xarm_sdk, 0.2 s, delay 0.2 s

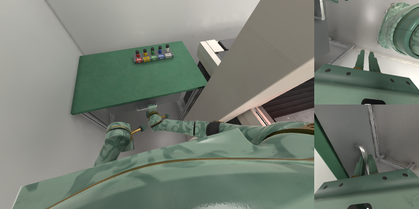R 476 -56 684, 82 0 -57, -57 0 -82, 12. L 266 94 784, 14 0 -99, -99 0 -14, 14. Base. Camera 131 -15 1352, 46 -12 -88, -24 -97 0
right.set_servo_cartesian([475.7, -56.0, 684.2, -125.0, 0.0, -90.2])
right.set_gripper_position(92)
left.set_servo_cartesian([265.7, 93.6, 784.1, -172.1, 0.1, -89.9])
left.set_gripper_position(109)
base.move(0.0, 0.0, 0.0)

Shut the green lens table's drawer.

right.set_servo_cartesian([478.2, -56.4, 683.8, -125.0, 0.2, -90.6])
right.set_gripper_position(68)
left.set_servo_cartesian([265.7, 93.4, 784.2, -172.1, 0.1, -89.9])
base.move(-0.1, 0.0, 0.0)
